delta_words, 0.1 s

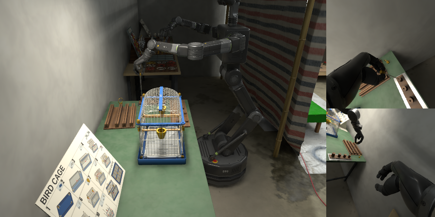R -3 377 2101, -26 94 -23, -71 -35 -61, 17, tips 15 31 124, 24 63 125, 7 63 125, -10 41 65, -21 39 60. L -173 516 1622, 0 100 0, 100 0 1, 8, tips 15 -36 124, 24 -59 125, 6 -59 125, -10 -43 56, -22 -42 51. Base. Camera 752, -1 44 90, 100 2 0

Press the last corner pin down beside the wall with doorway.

R right 0 open 1t500500500r500500500l500500500 L up 18 close 8t501488496i499506498m500506498r500500501l500500500 B500500500
